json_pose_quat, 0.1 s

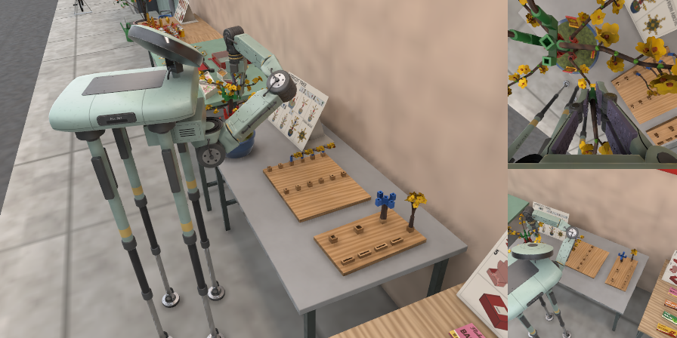R 360 369 370, -1 -3 -100, 94 -33 0, 11. Base. Camera 372 -1325 1070, 1 83 -56, 99 -7 -8
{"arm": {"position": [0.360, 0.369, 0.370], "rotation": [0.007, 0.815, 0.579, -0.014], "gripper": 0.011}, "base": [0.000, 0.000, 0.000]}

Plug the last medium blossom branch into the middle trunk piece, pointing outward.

{"arm": {"position": [0.320, 0.415, 0.377], "rotation": [0.010, 0.845, 0.535, -0.014], "gripper": 0.000}}
